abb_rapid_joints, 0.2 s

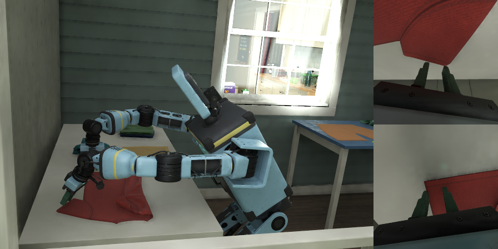R joints 133 22 -105 57 104 -84 124, 670 -202 837, 0 1 -100, -100 0 0, 31. L joints 129 18 -102 53 96 -56 8, 766 132 841, 43 -22 -88, 46 89 0, 31. Torso joints 292. Base. Camera 665 1451 1514, -26 -93 -26, -97 25 8
T_ROB_R: MoveAbsJ [133.1,22.0,-105.2,57.4,103.9,-84.3,123.8], vmax, fine, tool0;
T_ROB_R: g_MoveTo 30.9;
T_ROB_L: MoveAbsJ [129.2,17.8,-101.9,53.0,96.1,-56.1,8.1], vmax, fine, tool0;
T_ROB_L: g_MoveTo 31.3;
Set_torso [291.8];
Set_base [0.0,0.0,0.0];

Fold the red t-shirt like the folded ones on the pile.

T_ROB_R: MoveAbsJ [132.8,21.8,-107.6,57.4,105.0,-82.0,123.7], vmax, fine, tool0;
T_ROB_L: MoveAbsJ [126.5,16.7,-100.3,49.5,97.2,-54.4,0.9], vmax, fine, tool0;
Set_torso [290.3];
Set_base [-0.2,0.0,0.0];
